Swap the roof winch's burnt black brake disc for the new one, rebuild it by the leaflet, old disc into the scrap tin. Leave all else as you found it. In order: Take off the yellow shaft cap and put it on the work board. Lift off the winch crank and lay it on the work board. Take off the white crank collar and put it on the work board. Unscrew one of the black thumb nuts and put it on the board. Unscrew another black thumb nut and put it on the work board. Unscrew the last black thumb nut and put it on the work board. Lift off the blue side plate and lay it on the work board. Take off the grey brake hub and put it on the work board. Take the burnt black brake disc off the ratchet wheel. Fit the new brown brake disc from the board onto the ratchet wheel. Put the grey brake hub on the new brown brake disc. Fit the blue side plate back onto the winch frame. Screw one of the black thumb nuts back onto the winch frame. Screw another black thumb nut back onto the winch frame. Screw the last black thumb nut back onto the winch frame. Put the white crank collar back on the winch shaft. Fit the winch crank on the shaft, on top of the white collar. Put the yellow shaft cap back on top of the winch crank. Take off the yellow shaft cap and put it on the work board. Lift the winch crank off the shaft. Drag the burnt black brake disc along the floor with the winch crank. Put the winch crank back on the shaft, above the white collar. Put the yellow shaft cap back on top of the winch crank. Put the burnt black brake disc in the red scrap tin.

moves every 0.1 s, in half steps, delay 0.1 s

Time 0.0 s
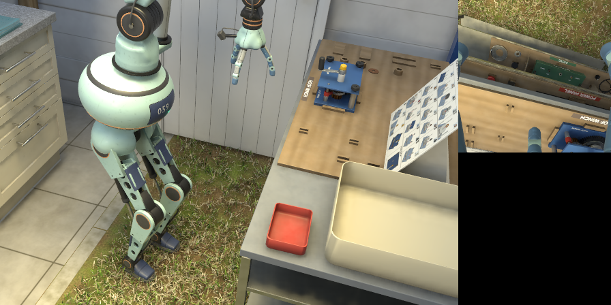C537 R528684609501600500548500588142t500418647i571541647m429541647e462567627

hold
R502492499
R504476498e500478500
R504464498499500498500e504458500
R504466498e508452498
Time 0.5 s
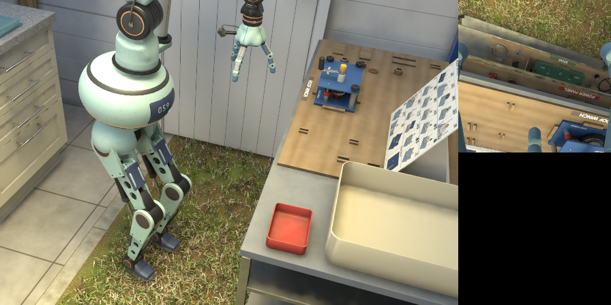C537 R528681609501600500548500588142t500418647i571541647m429541647e461566627

R500486500501500502500e510470497
R495498503
hold
hold
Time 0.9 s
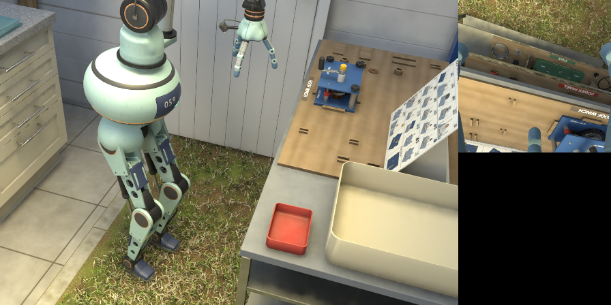C537 R528677608501600500548500588142t500418647i571541647m429541647e463559627

R500498500
hold
R499500489500502500500t500509500i492495500m508495500
R493500468500506500500t500512500i490494500m510494500
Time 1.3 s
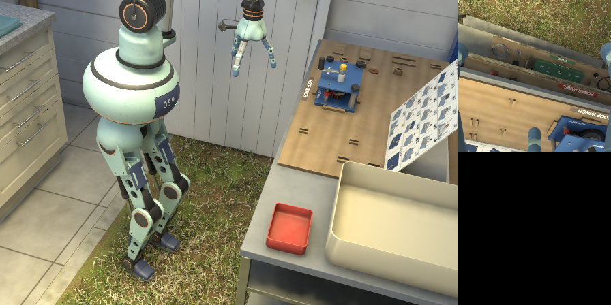C537 R528677608501600500548500588142t500418647i571541647m429541647e462559627

R488500439500510500500t500511500i490495500m510495500
R483500410501514502500t500508499i491495499m509495499
R482498393500516500500t500506500i491495500m509495500
R480498390500518500500t500505500i491494500m509494500
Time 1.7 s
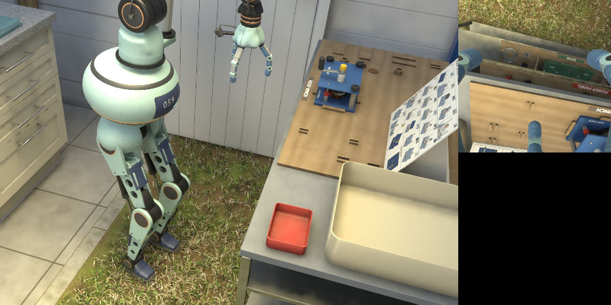C537 R525677593501600501555499583117t500433647i557533647m443533647e464560624

R478498391498518501500t500506500i490494500m510494500
R480500390498518501500t500507500i490494500m510494500
R479500388498518501500t500508500i490495500m510495500
R478500386498518501500t500508500i490494500m510494500
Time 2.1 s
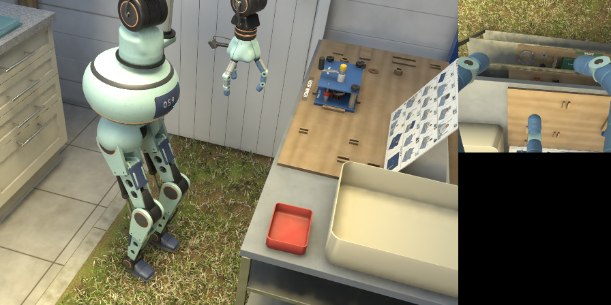C537 R520677569501600501566499575094t500440647i546526647m454526647e467562616

R478498386498518501500t500508500i490494500m510494500
R479500388498518501500t500508500i490494500m510494500
R479500388498518501500t500508500i489494500m511494500
R480500390498518501500t500511500i491495500m509495500
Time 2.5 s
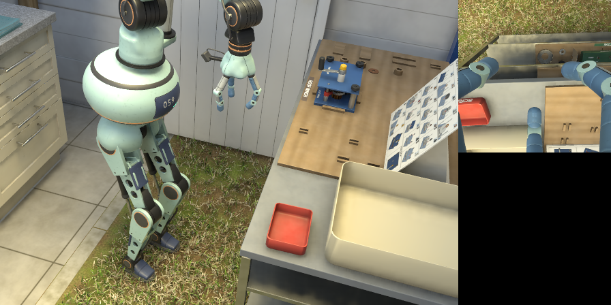C537 R516677548501600501574499567073t500449647i536520647m464520647e471567604

R479500388498518501500t500512500i495497500m505497500
R480500390498516501500t500512500i497498500m503498500
R481500400498516501500t500506499i497498499m503498499
R487500426498512501500t500511497i483490494m517490494
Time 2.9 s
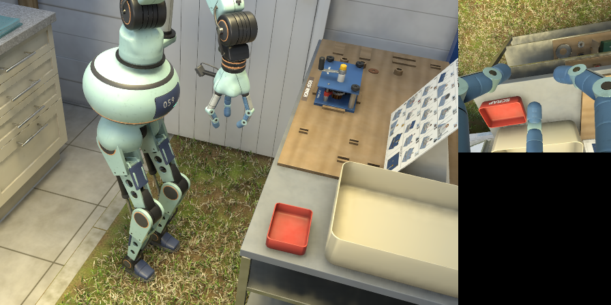C537 R511677521500600501583499556050t500464647i527516647m473516647e473574590

R491500453498508501500t500503499i498499499m502499499
R497498479t500512497i487493495m513493495
Rt500500502i508505503m492505503
R500500500
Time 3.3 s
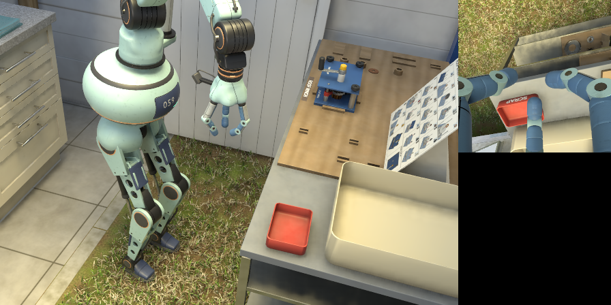C537 R509676512500600501586500551028t500473644i517510643m483510643e473579583

hold
R500500500
B500502500
B501504501
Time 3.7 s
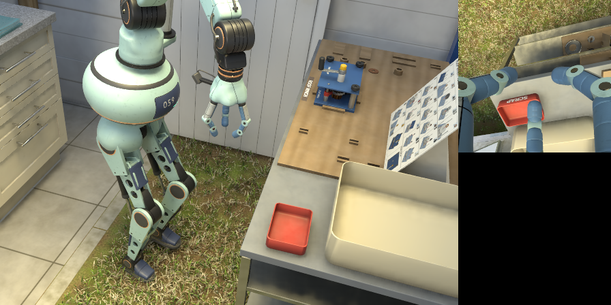C537 R509676512500600501586500551043t500470647i526515647m474515647e473579583

B502507502
B502510502
B502513503
B503515504
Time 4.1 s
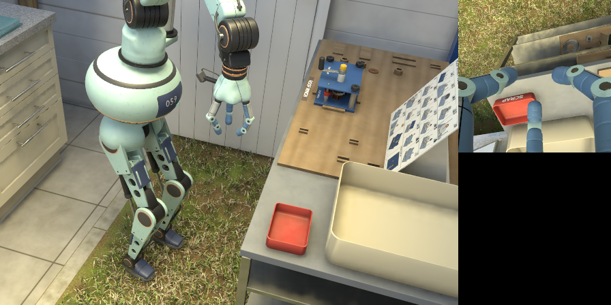C537 R512677514500600501586500552044t500470647i526515647m474515647e475579585

B504517504
B504519504
B505521505
B505523505
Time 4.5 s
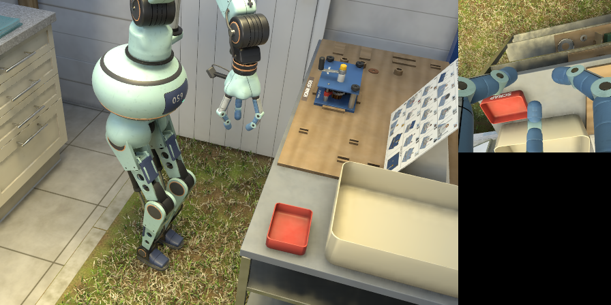C537 R518677521500600501585500553044t500470647i526515647m474515647e481579591

B505526506
B505528506
B506529507
B507531507
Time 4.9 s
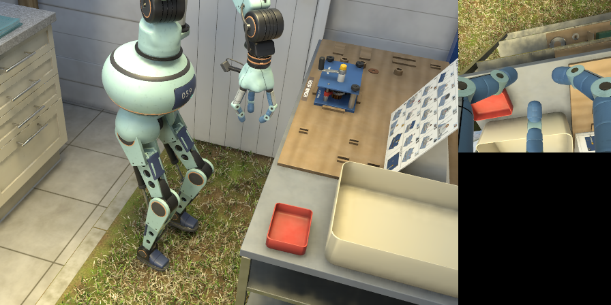C537 R529676532500600501584500554044t500470647i526515647m474515647e489579600

B507532508
B507534508
B507536508
B508537508
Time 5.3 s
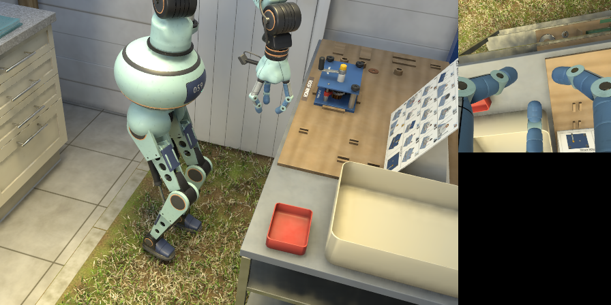C537 R541676545500600501583500556044t500470647i526515647m474515647e499579612

B508538509
B508538509
B508539509
B508539509
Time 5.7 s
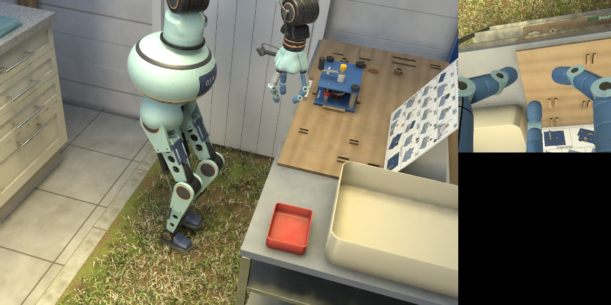C537 R554676561500600501581500559044t500470647i526515647m474515647e511579627

B508539509
B508539509
B508540509
B508541510
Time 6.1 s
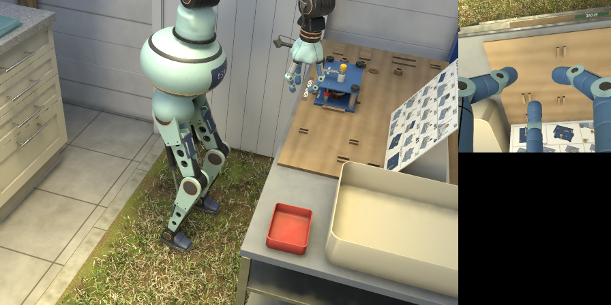C537 R567677577500600501579500561044t500470647i526515647m474515647e522579642

B508540510
B508540509
B508539508
B508538508
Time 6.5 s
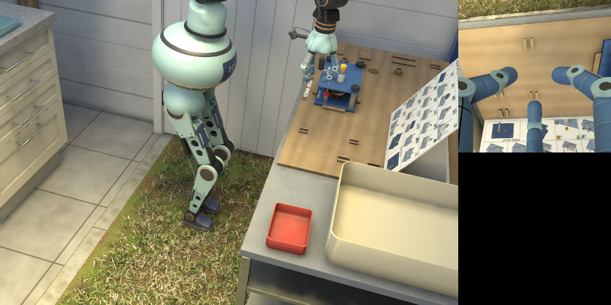C537 R580676595500600501578500563044t500470647i526515647m474515647e533579658

B508536509
B508535509
B507534508
B507533507
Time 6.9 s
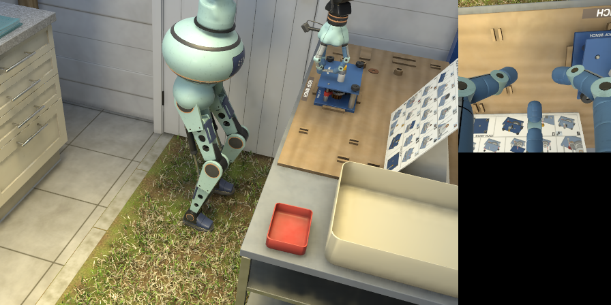C537 R592676610500600501576500565044t500470647i526515647m474515647e543579672

B506531507
B506530507
B506528507
B505526506
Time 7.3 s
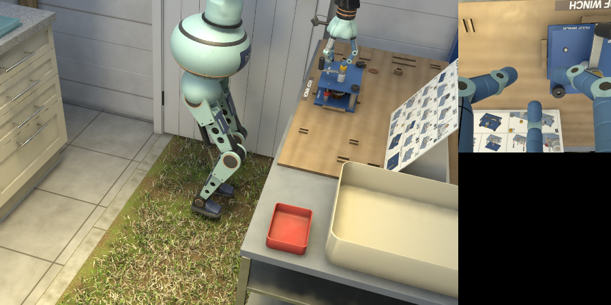C537 R600676623500600501575500566044t500470647i526515647m474515647e552579685

B505523505
B505522505
B504520505
B503517504
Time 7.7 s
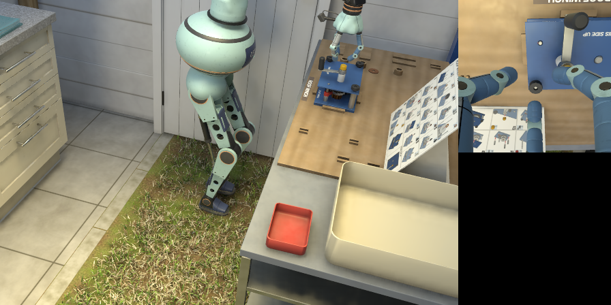C537 R608676634500600501574500568044t500470647i526515647m474515647e558579695

B503514503
B503512503
B502510502
B502508502
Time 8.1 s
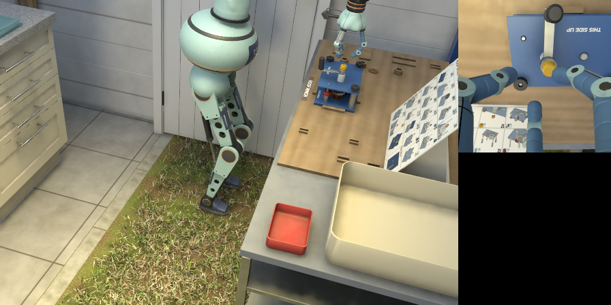C537 R612676641500600501573500569044t500470647i526515647m474515647e561579701

B501505501
hold
hold
E499500
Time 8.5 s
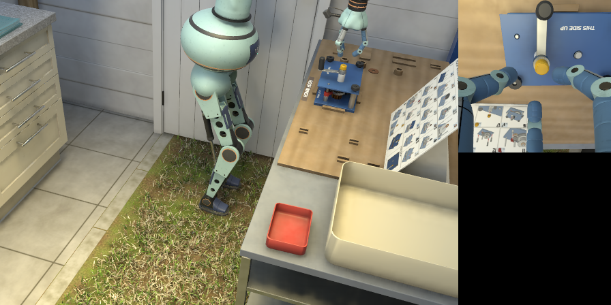C537 R613676643500600501573500569044t500470647i526515647m474515647e563579704

E486492
E458476
E424456
E396439
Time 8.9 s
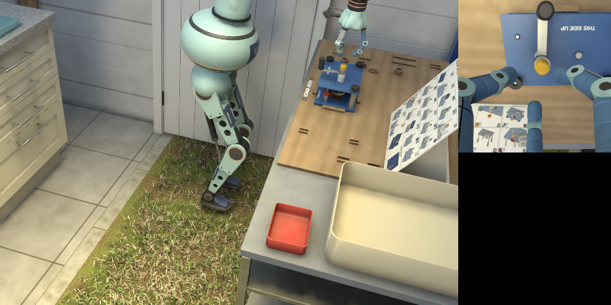C537 R613676643500600501573500569044t500470647i526515647m474515647e563579704

E384432
E392437
E418452
hold
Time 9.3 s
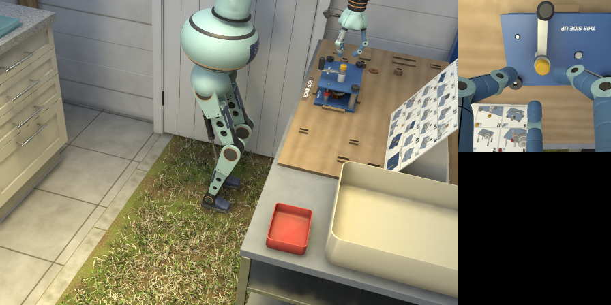C537 R613676642500600501573500569044t500470647i526515647m474515647e563579704

hold
hold
hold
hold
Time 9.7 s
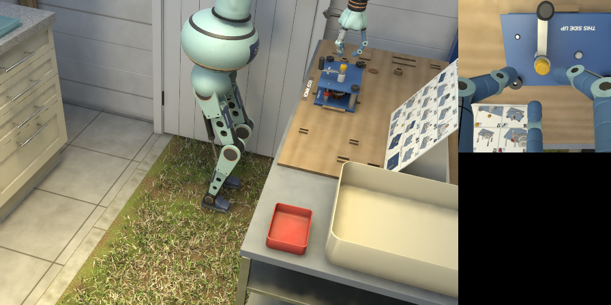C537 R613676642500600501573500569044t500470647i526515647m474515647e563579704

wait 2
R504520505
R507540511
R509554512
R509556512498500499500
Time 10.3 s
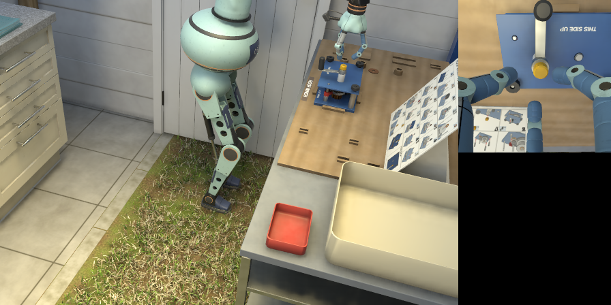C537 R614681644500600501573500569044t500470647i526515647m474515647e564580703

R507544508
R502528504
R500514503
R500504500
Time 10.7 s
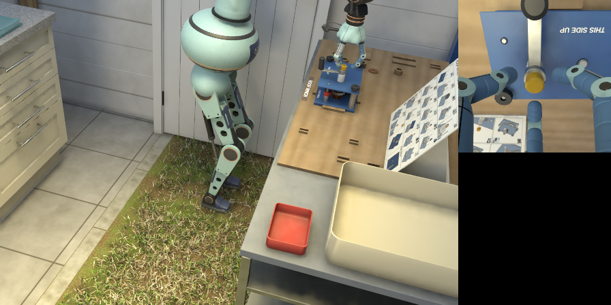C537 R615690645500600500573500569044t500470647i526515647m474515647e566583702

hold
R500500500
Rt500506500i495497500m505497500
hold
Rt500506500i495497500m505497500
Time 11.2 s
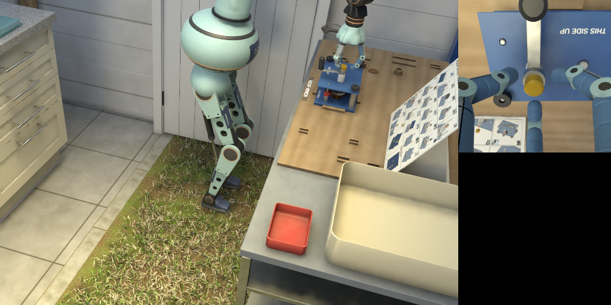C537 R615691645500600500573500569039t500473647i524514647m476514647e567583702

Rt500506500i495497500m505497500
Rt500506500i495497500m505497500
Rt500506500i495497500m505497500
Rt500506500i495497500m505497500
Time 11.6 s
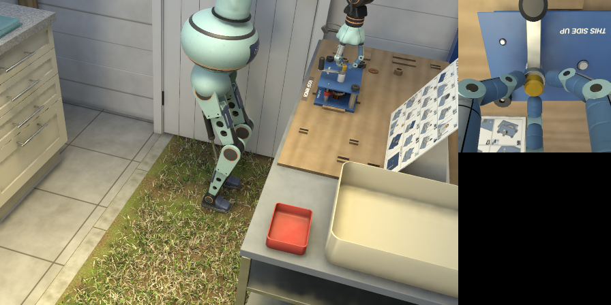C537 R615691645500600500573500569025t500481647i518511647m482511647e567583702

Rt500503500i495497500m505497500
Rt500500499i495497499m505497499
Rt500507497i494496497m507496497
Rt500518491i481489488m519489488
Rt500527485i471484478m530483477
Rt500529482i468482474m533481473
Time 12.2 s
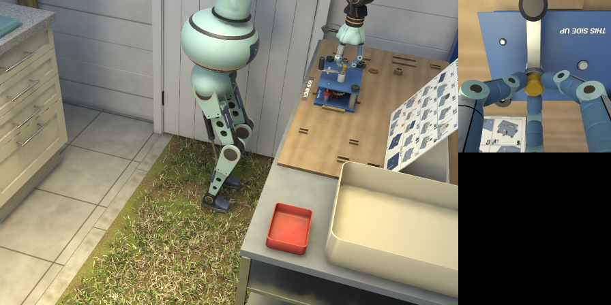C537 R615691645500600500573500569016t500484647i514508647m486508647e567583702

Rt500528483m532480474
Rt500527483m531480474
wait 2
R500494500
R500490500
R500486500
R500484500m530479474
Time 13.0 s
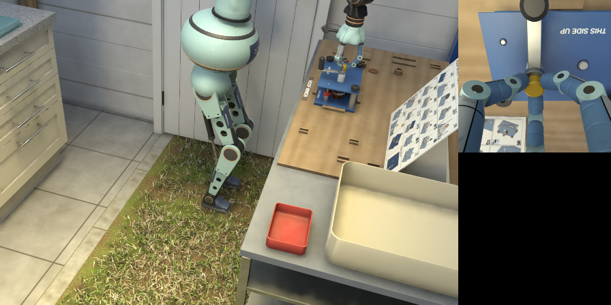C537 R615691645500600500573500569015t500485646i513508646m487509646e566583702

R500494500
hold
hold
R509482507t500523487i474484481m526480479
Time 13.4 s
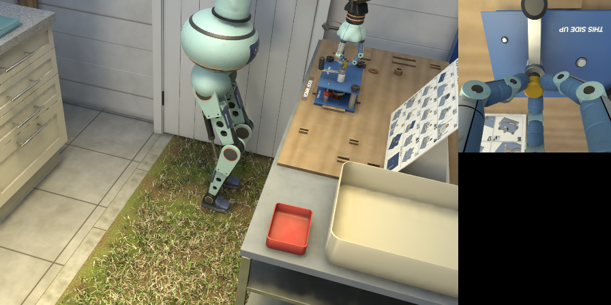C537 R615689645500600500573500569014t500485646i512508645m487509646e566582702

R525466514t500521489i478486485m523482483
R557478531t500519490i480487487m521483485
R587504547t500517491i482488488m519484486
R602526554t500517492i483490490m518485488
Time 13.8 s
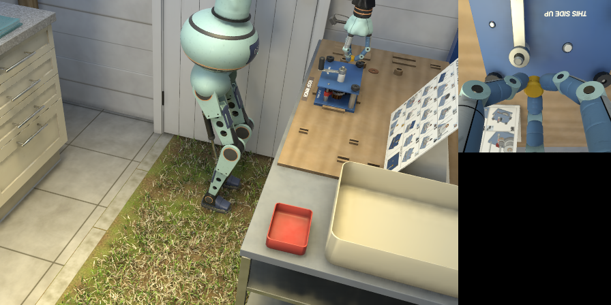C537 R624684650500600500573500569015t500484647i512507646m486508646e568582705

R604536555t500516492i484490490m517486488
R600540554i485491491m517486489
R597542555t500516492m516487489
R595554554t500515493i486491492
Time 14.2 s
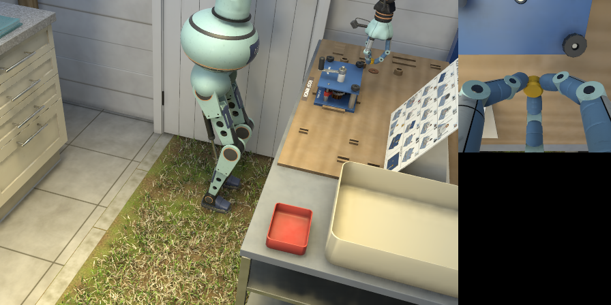C537 R646692662500600500573500569015t500484647i512508646m486508647e580591707

R589566549
R573580539
R556590529i487491493
R529586515m516487490
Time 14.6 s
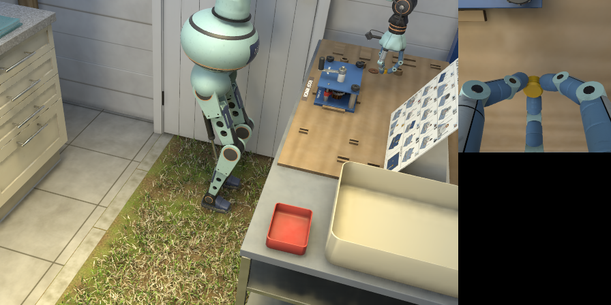C537 R664707672499600500573500569016t500484647i512508646m485508647e593606709

R509578505
R500556500
R498534499
R498516499
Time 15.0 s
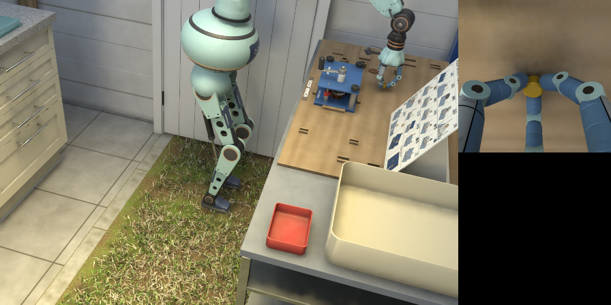C537 R666722674500600500573500569016t500484647i512507646m485508647e598616708

hold
hold
R500500500i488491493
Rt500511495i491493495m512490493
Rt500504499i497497499m504497498
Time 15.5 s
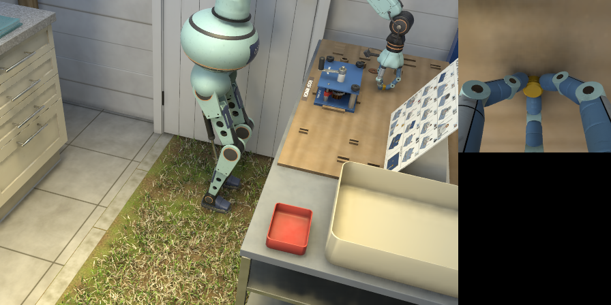C537 R666723673500600500573500569016t500484647i512507646m485508647e599617708

Rt500499500i501501500m499500500
Rt500497500i502502500m497501500
Rt500495499i504503499m496502499
Rt500490499i510506500m492505499
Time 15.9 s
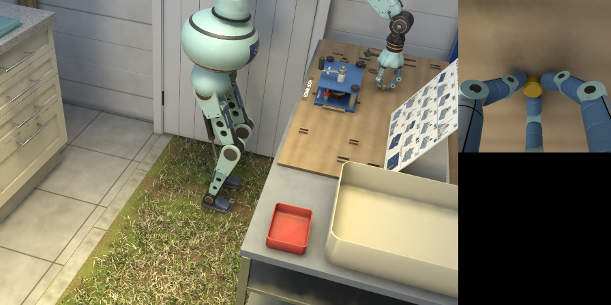C537 R666723673500600500573500569021t500481647i514509646m483509647e599617708

Rt500492499i509504500
Rt500496500m496503501
Ri502501500m499501500
hold
Rm501500500
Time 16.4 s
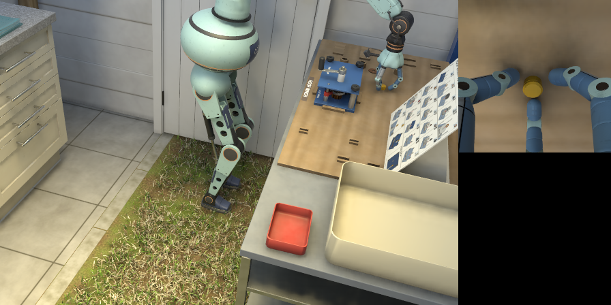C537 R666723673500600500573500569037t500473647i523513646m477513647e599617708

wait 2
R500480500t500498500i502501500m498501500
R500454500499500502500
R497430498
R489418494
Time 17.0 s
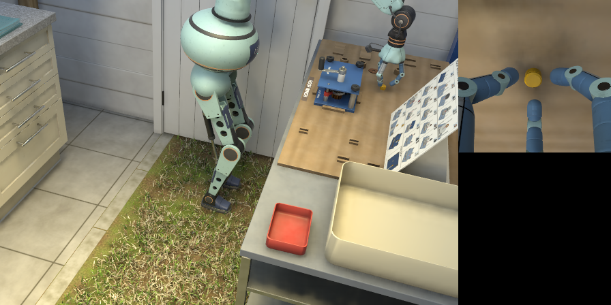C537 R666716673500600500573500569040t500472647i524514646m476514647e598614709

R465416480
R439424468500498500500
R423434458
R417442453
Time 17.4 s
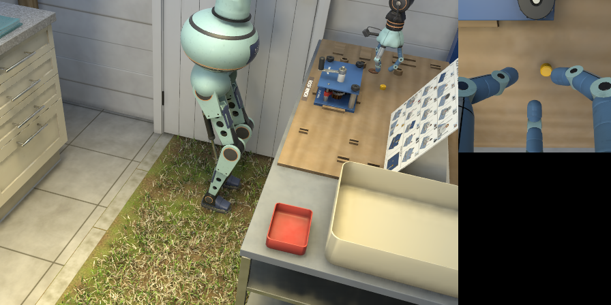C537 R657699668500600499572500569041t500471647i525514646m475514647e590601709

R413454453
R410462450
R408466449502498501500
R408466449
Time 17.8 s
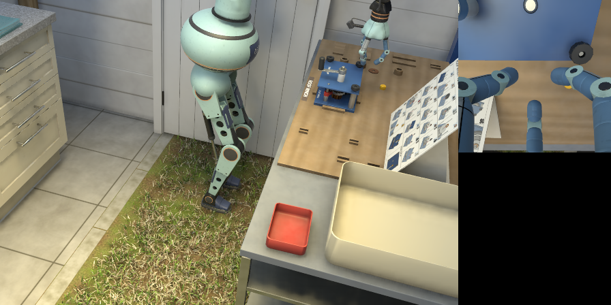C537 R637689658501600500572500569041t500471647i525514646m475514647e578589707

R413468453
R419470457
R437478467
R460484477
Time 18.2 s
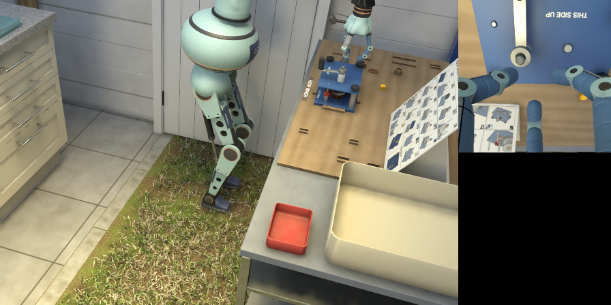C537 R619683648501600500572500570041t500471647i525514646m475514647e567581705

R481492488
hold
hold
hold
R500520500
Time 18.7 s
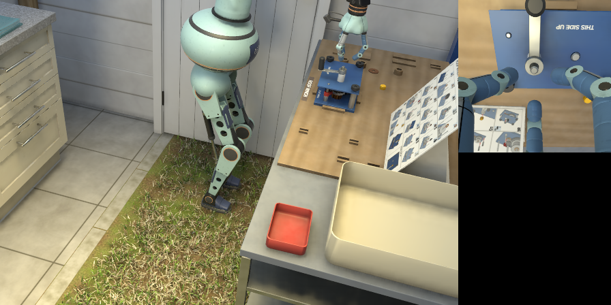C537 R615681645500600500572500570041t500471647i525514646m475514647e564580704

R500540500
R500552500
R500552500
R499542502
